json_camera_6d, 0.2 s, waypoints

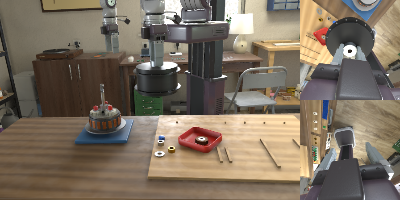R -188 -252 1279, 5 94 32, -45 -27 85, 94. L 23 -134 879, 5 94 33, -32 -30 90, 39. Base. Camera 412, -4 -95 -32
{"right": {"position": [-0.188, -0.252, 1.279], "rotation": [-0.891, 0.185, -0.414, -0.451, -0.271, 0.851], "gripper": 0.094}, "left": {"position": [0.023, -0.134, 0.879], "rotation": [-0.946, 0.149, -0.288, -0.321, -0.302, 0.898], "gripper": 0.039}, "base": [0.000, 0.000, 0.000]}

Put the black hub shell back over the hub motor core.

{"right": {"position": [-0.188, -0.252, 1.279], "rotation": [-0.891, 0.183, -0.414, -0.451, -0.269, 0.851], "gripper": 0.094}, "left": {"position": [-0.025, -0.166, 0.862], "rotation": [-0.953, 0.135, -0.271, -0.300, -0.303, 0.905], "gripper": 0.028}, "base": [0.000, 0.000, 0.000]}
